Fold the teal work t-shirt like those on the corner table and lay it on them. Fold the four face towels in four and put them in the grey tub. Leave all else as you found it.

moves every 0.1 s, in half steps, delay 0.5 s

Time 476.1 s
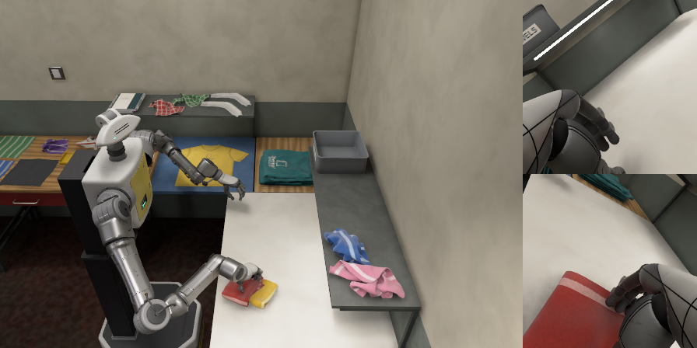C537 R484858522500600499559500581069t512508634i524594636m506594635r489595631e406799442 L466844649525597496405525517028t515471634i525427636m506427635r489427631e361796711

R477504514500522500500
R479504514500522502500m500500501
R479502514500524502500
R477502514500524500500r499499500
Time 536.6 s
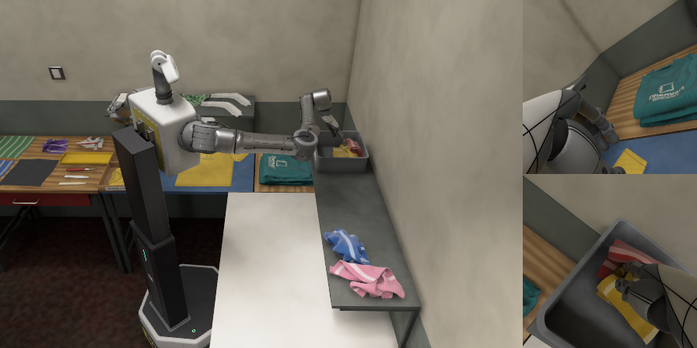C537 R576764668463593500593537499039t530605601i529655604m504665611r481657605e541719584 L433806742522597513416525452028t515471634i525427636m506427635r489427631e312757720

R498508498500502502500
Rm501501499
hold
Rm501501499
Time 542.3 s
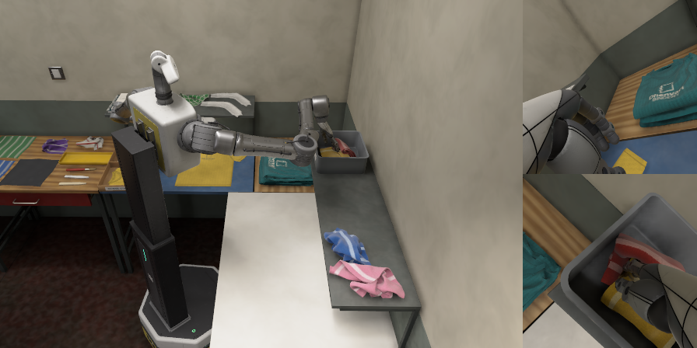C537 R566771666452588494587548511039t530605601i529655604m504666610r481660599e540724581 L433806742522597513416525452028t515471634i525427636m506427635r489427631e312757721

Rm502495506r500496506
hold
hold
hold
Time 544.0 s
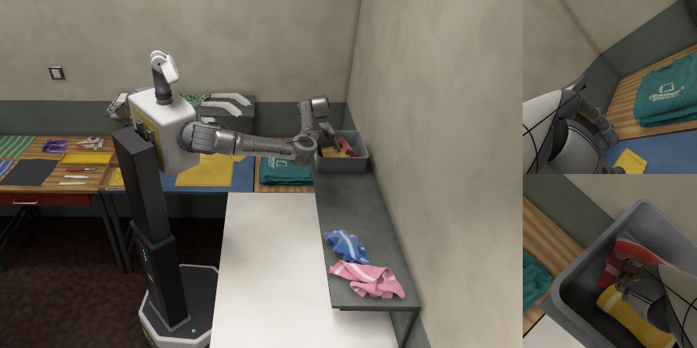C537 R570772667458591497591542507037t530605601i529655604m506661614r481656606e540724581 L433806742522597513416525452028t515471634i525427636m506427635r489427631e312757721

R518492499500506498500
R518490497
R518486495m500501499
R518486495
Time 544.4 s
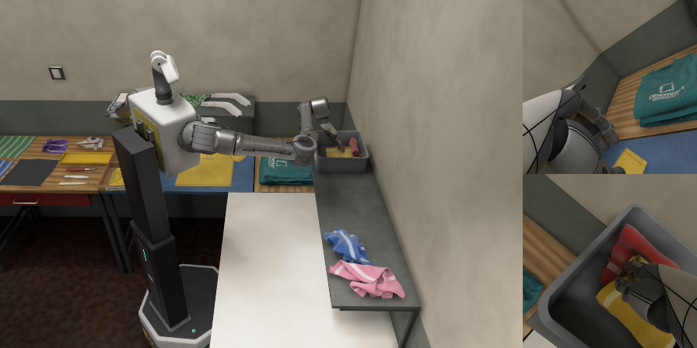C537 R574773668464593499593536503039t530605601i529655604m505664611r481657605e540725581 L433806742522597513416525452028t515471634i525427636m506427635r489427631e312757721

R518488495m500501499
R518490495500500504500
R518490495m500499501
R518490497500500504500
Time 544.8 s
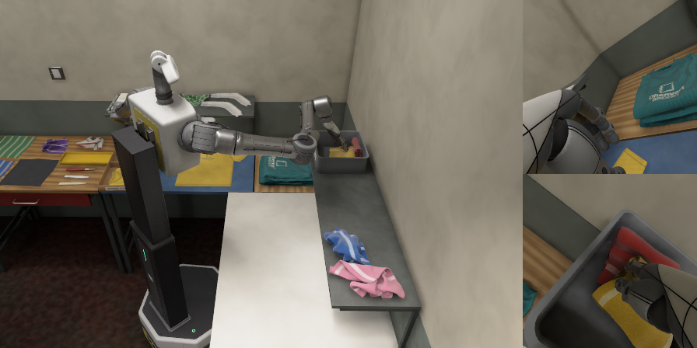C537 R579772668465594500594535500039t530605601i529655604m505666610r481657605e540724583 L433806742522597513416525452028t515471634i525427636m506427635r489427631e312757721

R510492497
hold
hold
R500498496i499494507r502494506
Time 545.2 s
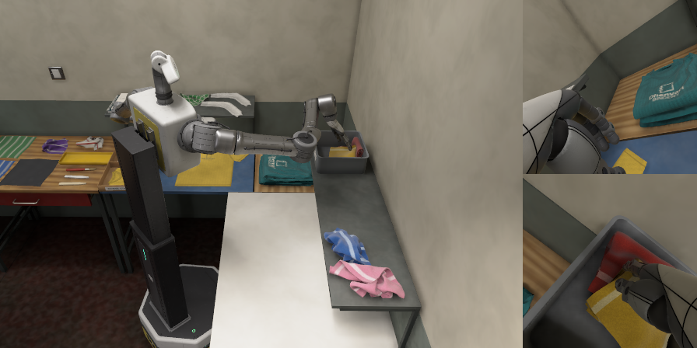C537 R583770667464593500593536499040t530605601i529655604m505666609r481657605e540722584 L433806742522597513416525452028t515471634i525427636m506427635r489427631e312757720

Ri499496505r503490510
Ri499496505r503490510
Ri500495506r502491507
Ri500493507
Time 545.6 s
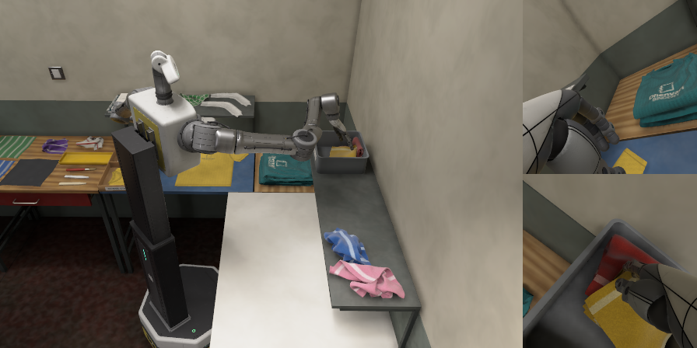C537 R585769667462593500593538500039t530605601i529655604m505665611r481657605e540721586 L433806742522597513416525452028t515471634i525427636m506427635r489427631e312757720

Ri499490509r500496502
Ri499493506
Ri499496503
Ri500498502
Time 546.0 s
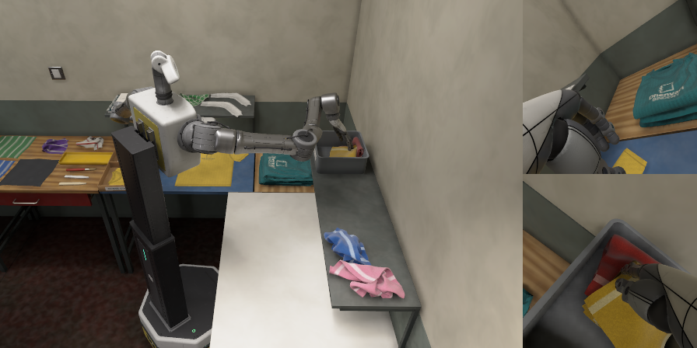C537 R585769667462593500593538500036t530605601i528650610m505664611r484646616e540721586 L433806742522597513416525452028t515471634i525427636m506427635r489427631e312757720

hold
Ri500499501
Ri500501500
R500500498
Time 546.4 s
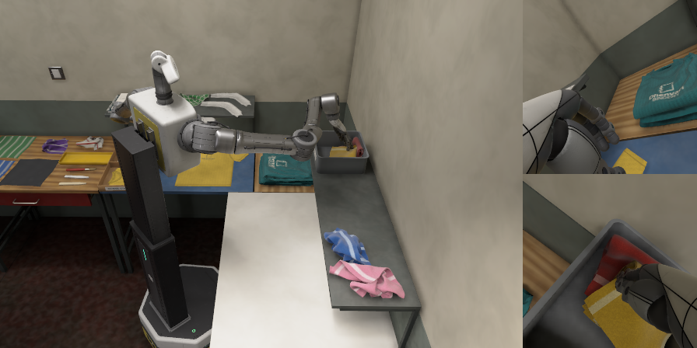C537 R585769667462593500593538499031t530604601i527639621m505664611r484641619e540721586 L433806742522597513416525452028t515471634i525427636m506427635r489427631e312757720

R500506498
R500512498500500502500
R502516496500500504500
R502516496m500501499e499500508
R502518498500500504500
R500516496
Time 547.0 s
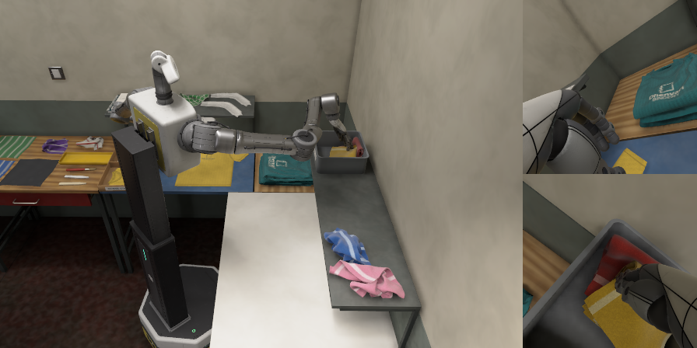C537 R585769667462593500593538499031t530604602i527638622m505664611r484641619e540721586 L433806742522597513416525452028t515471634i525427636m506427635r489427631e312757720

R500514496
hold
hold
hold
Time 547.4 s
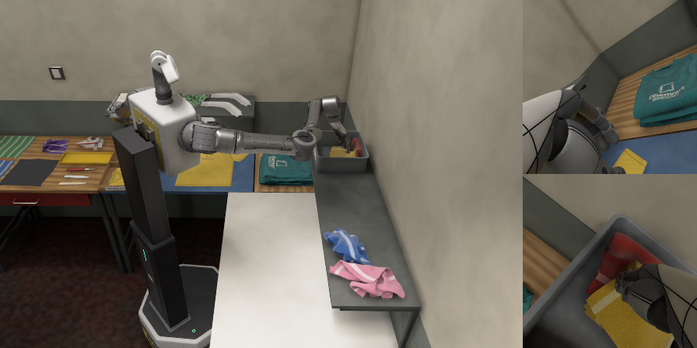C537 R585772667461592500592539500031t530604602i527638621m505665610r484641619e540722586 L433806742522597513416525452028t515471634i525427636m506427635r489427631e312757720

hold
R492504497
R486504495
R484506495500498506500
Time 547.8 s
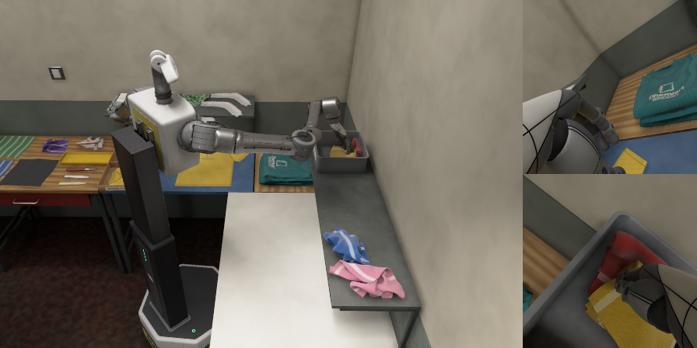C537 R585774667461592500592539499032t530604602i527638621m505666610r484641619e540722587 L433806742522597513416525452028t515471634i525427636m506427635r489427631e312757720

R482504495
R482504495
R480504495500498506500
R480504495
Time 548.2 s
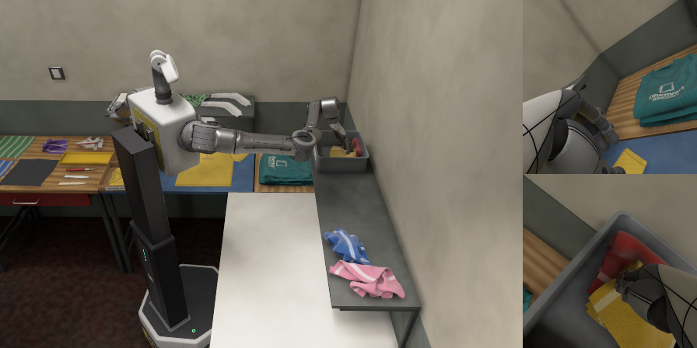C537 R584774667462592500592538499032t530604602i527639621m504666609r484642618e540722587 L433806742522597513416525452028t515471634i525427636m506427635r489427631e312757720

R480504495
R482504495500498504500
R482504495500496504500
R482504495
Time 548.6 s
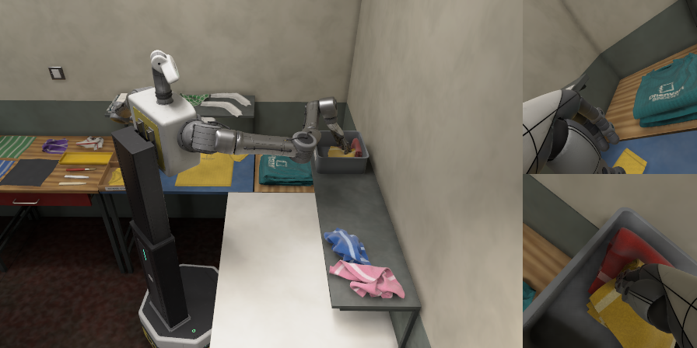C537 R582774667461592500592539500033t530604602i527639621m505667608r484642618e540723585 L433806742522597513416525452028t515471634i525427636m506427635r489427631e312757720

R482504495500498506500
R482504495500498506500
R482504495500496506500
R486504495
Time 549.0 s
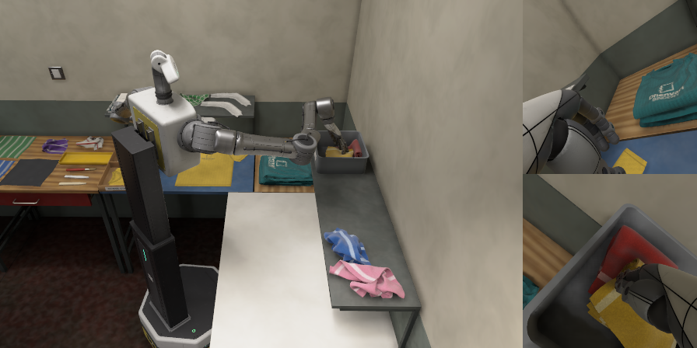C537 R578774667462592499592538502033t530604602i527639621m505667608r484642618e540724583 L433806742522597513416525452028t515471634i525427636m506427635r489427631e312757720

hold
hold
hold
R492504499
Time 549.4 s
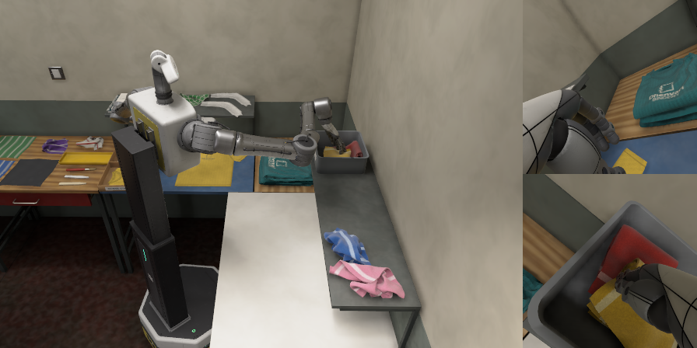C537 R575774666461592499592539503033t530604602i527639621m505667608r484642618e540724581 L433806742522597513416525452028t515471634i525427636m506427635r489427631e312757720

R486504497500498504500
R484504497
R484504497
R484504497498498506500
R484504497498496506500
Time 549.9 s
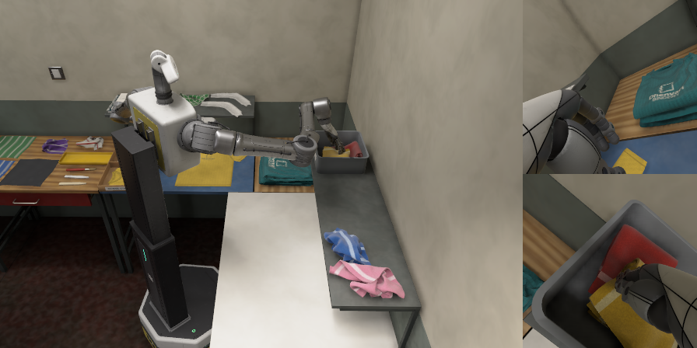C537 R574774666461592499592539504033t530604602i527639621m505667608r484642618e540724581 L433806742522597513416525452028t515471634i525427636m506427635r489427631e312757720

R484504499
R484504499500498504500
hold
hold
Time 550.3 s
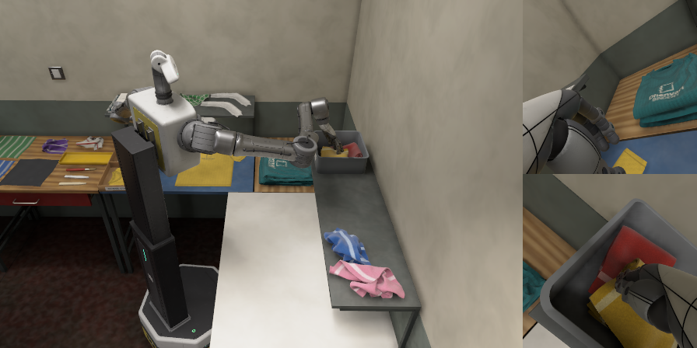C537 R572774666461592498592539505033t530604602i527639621m505667608r484642618e540725580 L433806742522597513416525452028t515471634i525427636m506427635r489427631e312757720

R496504496
hold
R496502496
R498490498
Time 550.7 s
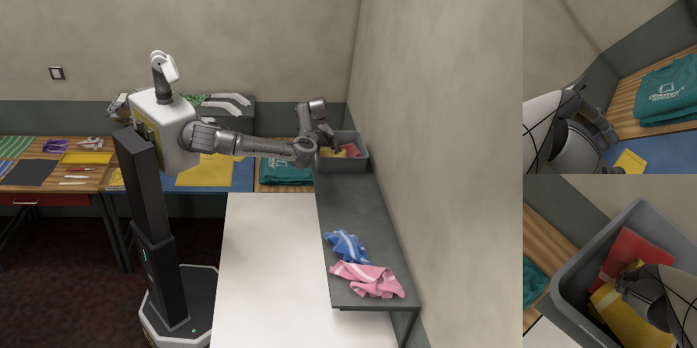C537 R569774666462592497592539507033t530604602i527639621m504667608r484642618e540725579 L433806742522597513416525452028t515471634i525427636m506427635r489427631e312757720

R500478498
R500470496
R501466492502502500500
R505466490502502496500
R505466490500502494500
R503468492500504494500
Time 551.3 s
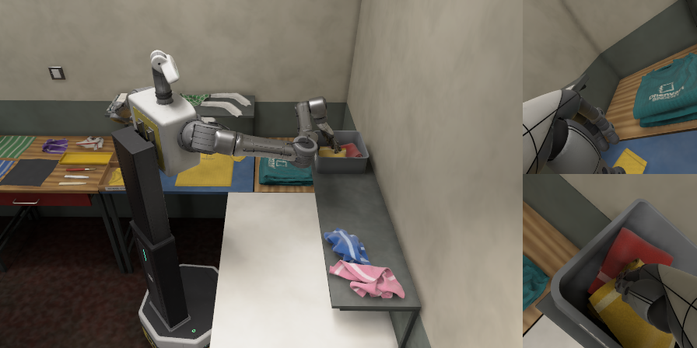C537 R569772666461592497592539507032t530604602i527638621m504667608r484642618e540725579 L433806742522597513416525452028t515471634i525427636m506427635r489427631e312757720

R503470492502504494500e504482498
R504480494
hold
hold
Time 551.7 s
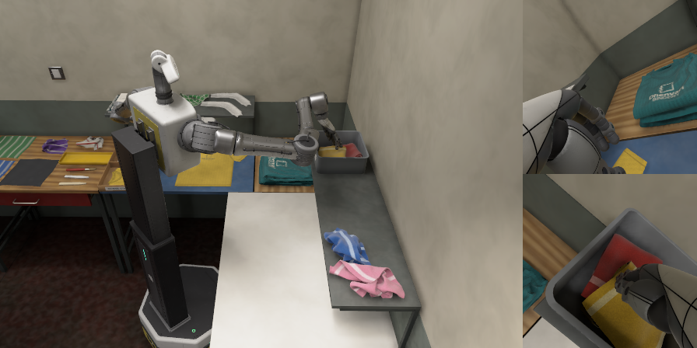C537 R570766665462593498592538506032t530604602i527638621m505666610r484641619e541722578 L433806742522597513416525452028t515471634i525427636m506427635r489427631e312757720

hold
hold
R495470488501490490500
R494442478503478480500
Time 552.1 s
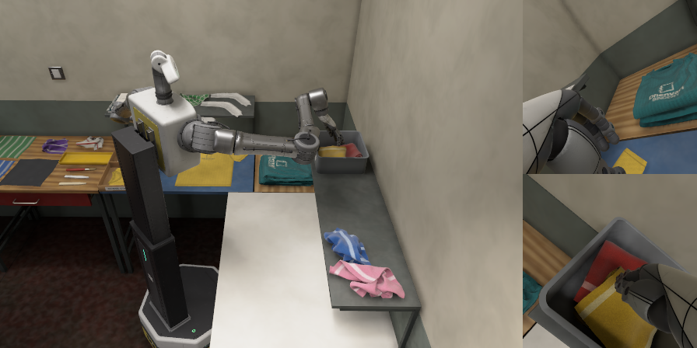C537 R571761664466594499594534504032t530604602i527638621m505666610r484641619e541718577 L433806742522597513416525452028t515471634i525427636m506427635r489427631e312757720

R494436470504474478500
R493446464505472480500
R495464460505472484500
R497480456507472485500
R495484454509472485500
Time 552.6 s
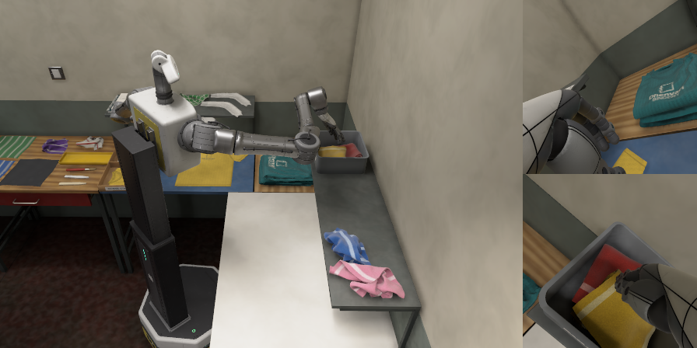C537 R571757663471596498595530509032t530604602i527638621m505666610r484641619e542717576 L433806742522597513416525452028t515471634i525427636m506427635r489427631e312757720

R495484452509472485500
R495484452509470485500
R495484452509470485500
R493484452507472485500e476478421
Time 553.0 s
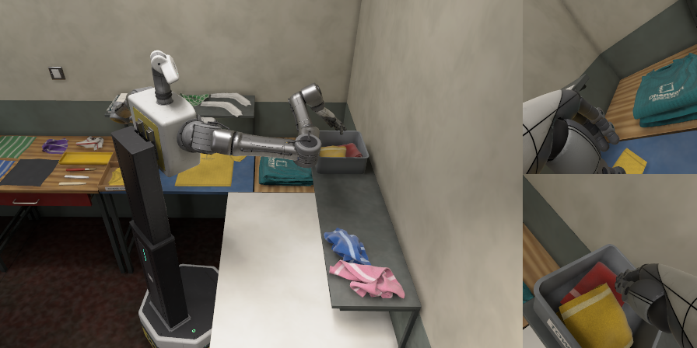C537 R571747656486599497594514530032t530604602i527638621m505666610r484641619e542713564 L433806742522597513416525452028t515471634i525427636m506427635r489427631e312757720

R495484456507474485500
R496490472505484492500
hold
hold
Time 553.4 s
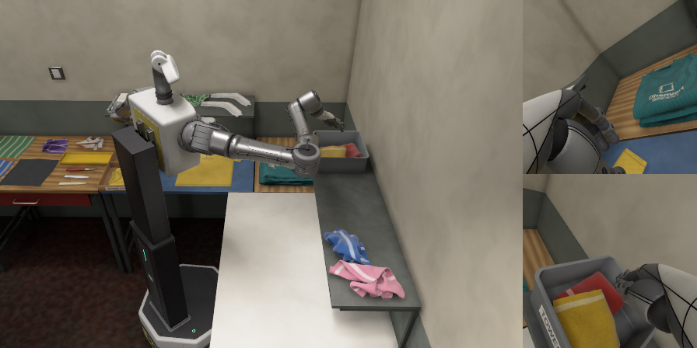C537 R570744646499600501586500551032t530604602i527638621m505666610r484641619e539711547 L433806742522597513416525452028t515471634i525427636m506427635r489427631e312757720

hold
hold
hold
hold
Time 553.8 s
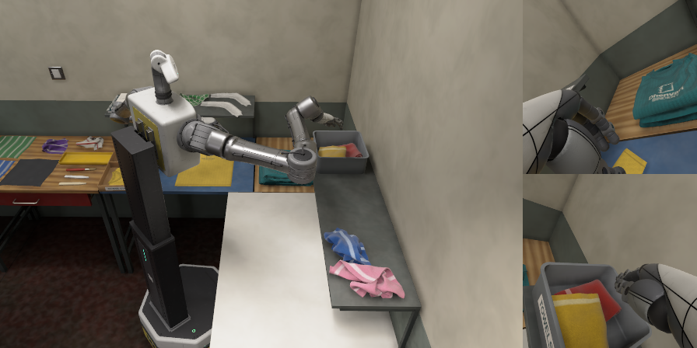C537 R570742639507600506577491563032t530604602i527638621m505666610r484641619e534707532 L433806741522597513416525452028t515471634i525427636m506427635r489427631e312757720

R496498496
hold
hold
hold
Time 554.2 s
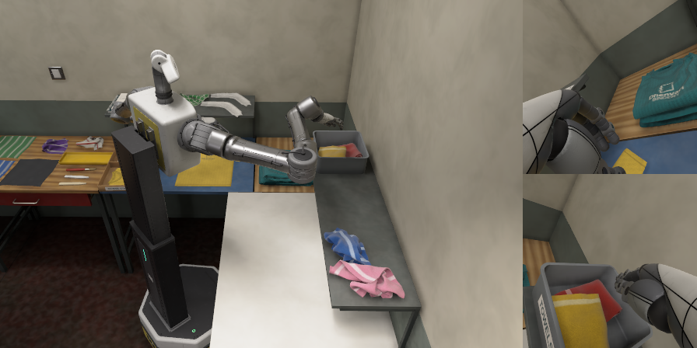C537 R570742640506600506577491563032t530604602i527638621m505666610r484641619e534707532 L433806742522597513416525452028t515471634i525427636m506427635r489427631e313757720

Rt498491509i500497502m500498503
Rt491461528i499489507m501485513r501496503
Rt484424534i498481510m502468520r502487508
Rt482404520i498481509m502460518r503484509
Ri499488505m501470511r503483508
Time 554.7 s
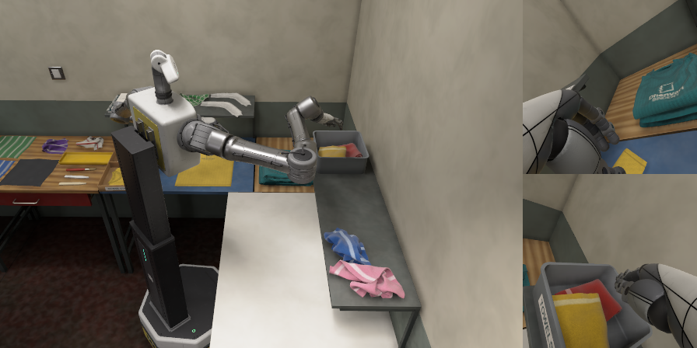C537 R570742639506600506577491563032t530604602i527638621m505666610r484641619e534707532 L433806742522597513416525452028t515471634i525427636m506427635r489427631e313757720

Rm500480505r502485505
Rt498484496r501490503
Rt499492498
Rm500498500
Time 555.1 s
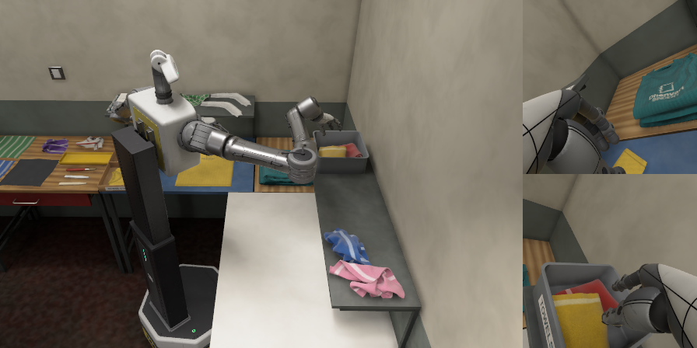C537 R570742639506600506577491563065t518548635i525619632m506640628r486632625e534707532 L433806742522597513416525452028t515471634i525427636m506427635r489427631e312757720

B500499494
B499497483
B497494471
B496492460
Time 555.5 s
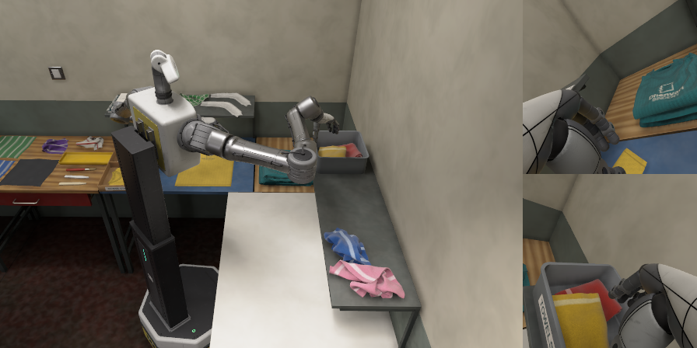C537 R570742639506600506577491563103t509493634i524611635m506614635r488614631e534707532 L433806742522597513416525452028t515471634i525427636m506427635r489427631e312757720

B496490449
B495488440
B494486433
B493486427
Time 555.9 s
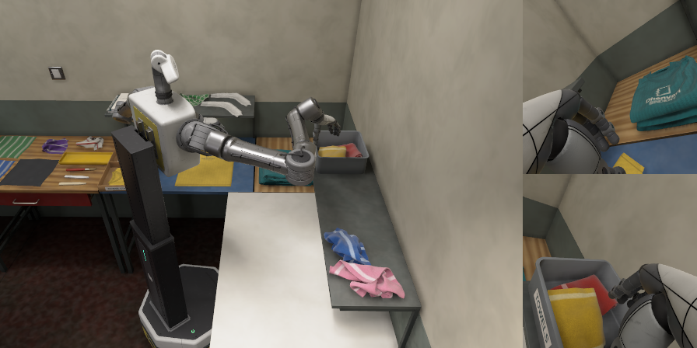C537 R571742633507600505579491561104t509490633i524611635m506613635r488614632e533707528 L438806740522597512415525454028t515472634i525427636m506427635r489427631e315757721

B493486424
B493485423
B493485423
B493485425
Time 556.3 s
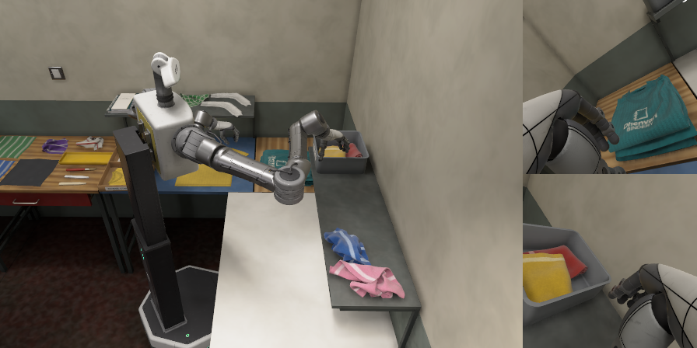C537 R575742598507600504588491547104t509490633i524611635m506613635r488614632e521707504 L461806725524597508408525469028t515471634i525427636m506427635r489427631e335757727

B494486431
B495488438
B495490445
B496491455
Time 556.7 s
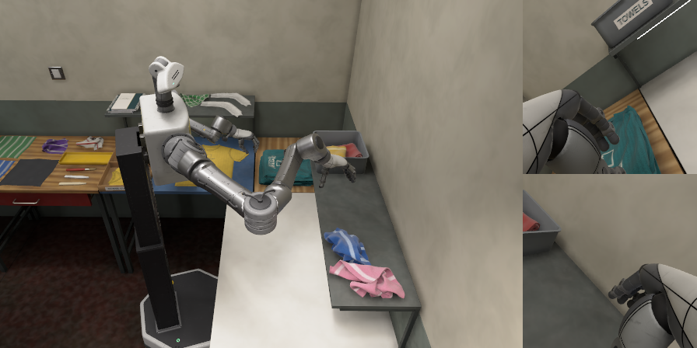C537 R570742550508600503596491526104t509490633i524611635m506613635r488614632e497707471 L488806699525597503404525490028t515471634i525427636m506427635r489427631e365757730

B497493466
B498496478
B499498490
hold
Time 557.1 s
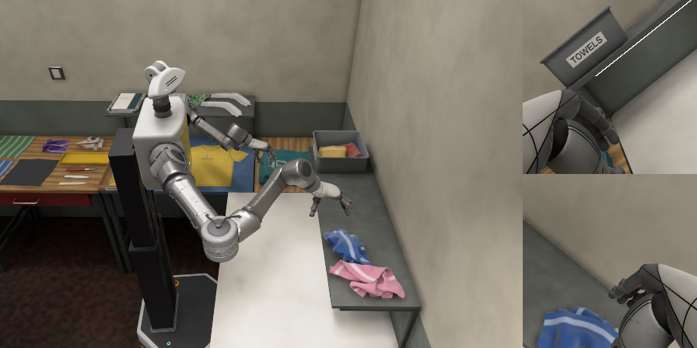C537 R558742508509600501599491506104t509490633i524611635m506613635r488614632e469707445 L507806671525597498404525510028t515471634i525427636m506427635r489427631e394757726

hold
hold
hold
hold
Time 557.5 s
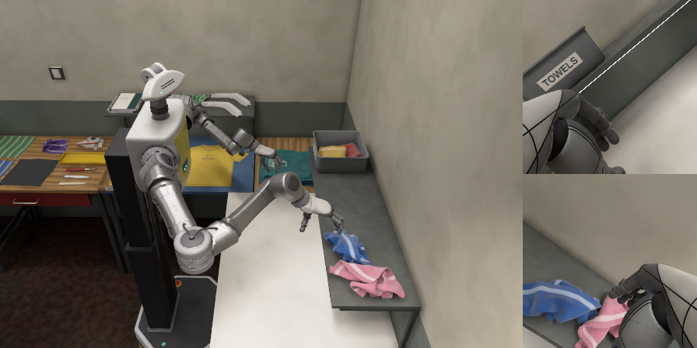C537 R549742491509600501600491497104t509490633i524611635m506613635r488614632e452707435 L513806658525597496405525519028t515471634i525427636m506427635r489427631e408757722

hold
hold
hold
L506470468500498500500t499503500i500497500m500497500r500497500
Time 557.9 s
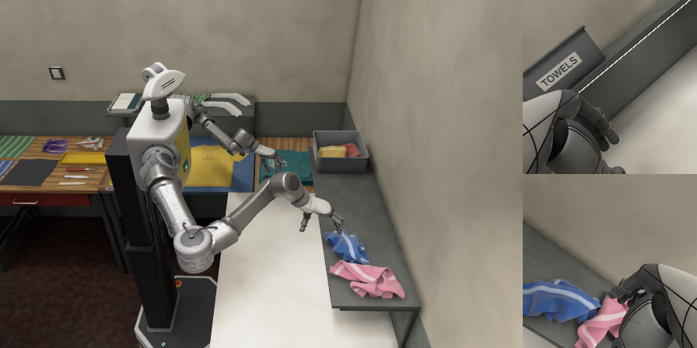C537 R549742492509600500600491497104t509490633i524611635m506613635r488614632e452707434 L514806659525597495405525519028t515471634i525427636m506427635r489427631e409757722

L513446433500496500500t499506500i500493500m500493500r500493500
L518438418500494500500t499509500i500490500m500491500r500490500
L518440418500494500500t498510500i500490500m500490500r500490500
L516440419500494500500t499509500i500492500m500492500r500492500
L516440421500494500500e598536447
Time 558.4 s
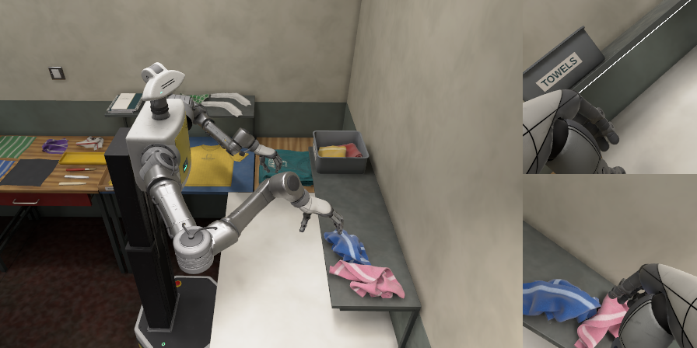C537 R549742492509600500600491497104t509490633i524611635m506613635r488614632e452707434 L513806658525597495405525519028t515471634i525427636m506427635r489427631e409757722

L516440421500496500500e604530440
L516442421500496500500e605526430
L518448418500496500500e603522422
L522452418e600514419
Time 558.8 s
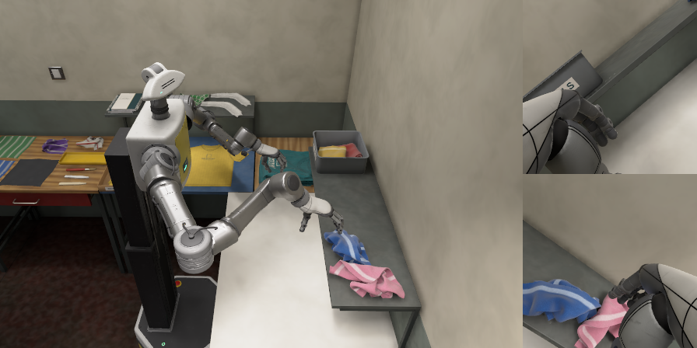C537 R549742492509600500600491497104t509490633i524611635m506613635r488614632e452707434 L517794643525597496404526515047t513481634i525417636m506417635r488416631e423765715

L528462414e594508417
L532472413500502500500
L534474413500504500500
L534474413500506500500
